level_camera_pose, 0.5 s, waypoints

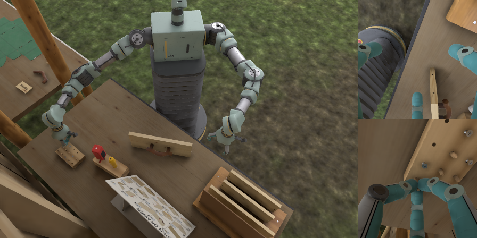R -621 1323 641, -7 99 -7, -68 -10 -72, 1, tips 0 -8 145, 8 4 146, -7 4 146. L 243 1189 578, -2 99 10, 20 11 -97, 103, tips 0 56 146, 53 -31 146, -53 -30 146. Base. Camera 2141, 2 86 52, 100 -2 0
R345831410493599493432490428001t500500500i500500500m500500500 L561797395498599510520511403103t500500500i500500500m500500500 B500500500

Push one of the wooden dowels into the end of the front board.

R349820408457589484454463419000t500506497i490495494m510495495 L515799398500600502487502401092t500498500i493504500m507503500
